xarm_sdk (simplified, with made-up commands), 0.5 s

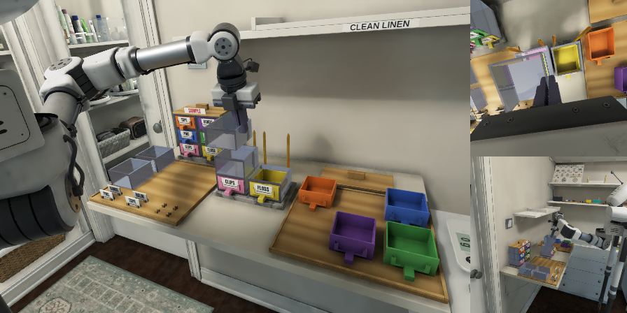R 712 -98 219, 26 0 -97, 0 -100 0, 3. Base. Camera 89 -408 456, 80 43 -42, 45 -89 -8
arm.set_servo_cartesian([712.5, -97.7, 218.5, -179.9, -15.1, 0.2])
arm.set_gripper_position(26)
base.move(0.0, 0.0, 0.0)

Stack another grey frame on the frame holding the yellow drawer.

arm.set_servo_cartesian([717.5, -202.9, 198.8, -179.9, -15.3, 0.1])
arm.set_gripper_position(3)
base.move(0.1, 0.0, 0.0)
